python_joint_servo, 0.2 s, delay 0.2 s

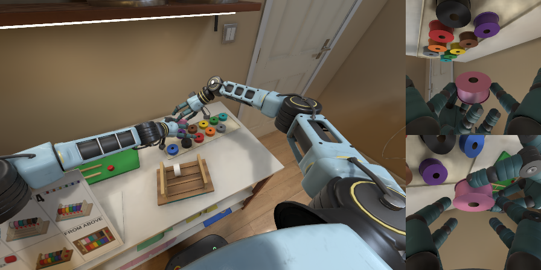R joints 80 43 -86 66 -52 56 74, 632 -147 944, 23 73 -65, -48 66 57, 64, tips 18 -40 131, 19 40 132, -19 33 131, -19 -34 131. L joints 89 12 -109 81 -135 25 143, 601 -126 916, 56 -60 -57, 75 65 6, 112, tips 19 92 116, 19 -95 113, -19 -35 131, -19 35 132. Torso joints 665. Base. Camera 127 -34 1364, 61 -28 -74, -41 -91 0
right.servo_j([1.403, 0.745, -1.498, 1.157, -0.907, 0.974, 1.297])
right.gripper.move(0.064)
right.move_thumb(0.018, -0.040, 0.131)
right.move_index(0.019, 0.040, 0.132)
right.move_middle(-0.019, 0.033, 0.131)
right.move_ring(-0.019, -0.034, 0.131)
left.servo_j([1.555, 0.203, -1.896, 1.410, -2.350, 0.443, 2.493])
left.gripper.move(0.112)
left.move_thumb(0.019, 0.092, 0.116)
left.move_index(0.019, -0.095, 0.113)
left.move_middle(-0.019, -0.035, 0.131)
left.move_ring(-0.019, 0.035, 0.132)
torso.move(0.665)
base.move(0.000, 0.000, 0.000)

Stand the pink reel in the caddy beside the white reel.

right.servo_j([1.416, 0.743, -1.492, 1.139, -0.903, 0.998, 1.295])
right.gripper.move(0.067)
right.move_thumb(0.018, -0.041, 0.131)
right.move_index(0.019, 0.042, 0.132)
right.move_middle(-0.019, 0.041, 0.131)
right.move_ring(-0.019, -0.042, 0.131)
left.servo_j([1.559, 0.216, -1.907, 1.435, -2.349, 0.453, 2.485])
left.move_index(0.019, -0.095, 0.112)
left.move_middle(-0.019, -0.030, 0.131)
left.move_ring(-0.019, 0.029, 0.131)
